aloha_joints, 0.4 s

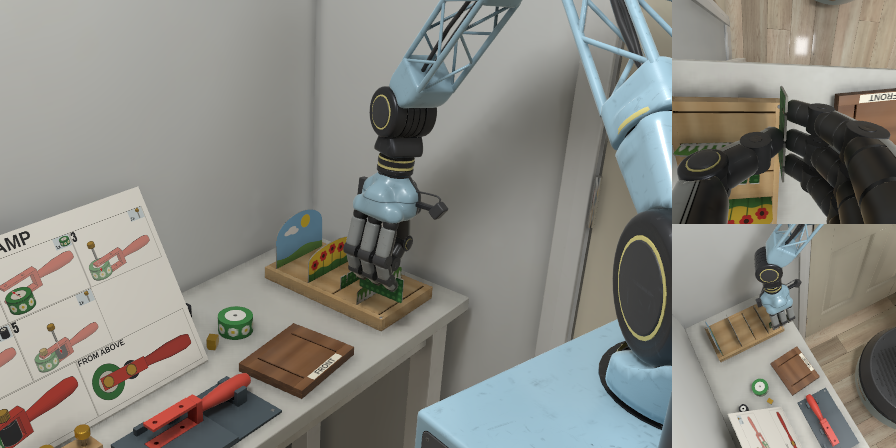R joints 30 50 18 98 -12 38 -112, 713 -178 110, -3 12 -99, -24 96 13, 0, tips 0 -11 174, 30 8 177, 0 9 177, -30 9 178. Torso joints 610. Camera -268 657 812, 72 -54 -43, -59 -81 3
[0.531, 0.881, 0.309, 1.703, -0.216, 0.664, -1.963, 0.00, 0.000, -0.011, 0.174, 0.030, 0.008, 0.177, 0.000, 0.009, 0.177, -0.030, 0.009, 0.178, 0.610]

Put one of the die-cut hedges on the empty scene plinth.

[0.422, 0.823, 0.316, 1.792, -0.221, 0.623, -1.862, 0.00, 0.000, 0.007, 0.165, 0.030, -0.001, 0.174, 0.000, 0.001, 0.173, -0.030, -0.001, 0.173, 0.609]
